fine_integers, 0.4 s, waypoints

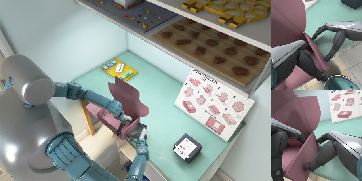R 472 -135 840, -2 88 -47, 100 2 0, 96, tips 18 -9 123, 22 96 126, 4 106 125. L 424 -105 850, -37 -18 -91, -92 -7 39, 96, tips 9 9 123, 20 -99 126, 4 -106 125. Base. Camera 4 -687 1962, 46 51 -73, 73 -69 -3
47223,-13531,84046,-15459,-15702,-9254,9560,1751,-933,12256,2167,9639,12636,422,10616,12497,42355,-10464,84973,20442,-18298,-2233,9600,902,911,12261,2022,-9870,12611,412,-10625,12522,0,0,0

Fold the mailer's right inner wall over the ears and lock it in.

46867,-12679,83721,-15381,-15730,-9203,9225,1787,-739,12251,2156,9308,12706,427,10619,12492,42301,-11825,85804,20072,-18573,-1990,8170,1566,737,12337,2584,-9110,12773,451,-10647,12532,-9,-4,0
